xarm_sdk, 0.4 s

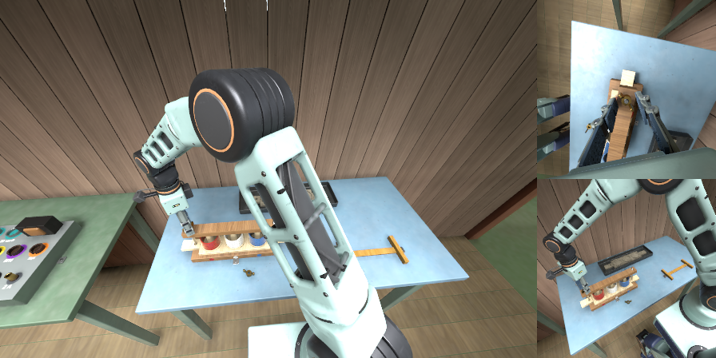R 404 374 162, 0 0 -100, 89 45 0, 41. Base. Camera 3 128 718, 74 -6 -67, -8 -100 0
arm.set_servo_cartesian([404.3, 373.9, 162.1, 179.9, 0.0, 116.5])
arm.set_gripper_position(250)
base.move(0.0, 0.0, 0.0)

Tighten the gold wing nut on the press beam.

arm.set_servo_cartesian([404.0, 373.8, 162.1, 179.9, 0.0, 116.6])
arm.set_gripper_position(4)
base.move(-0.1, 0.1, 0.0)
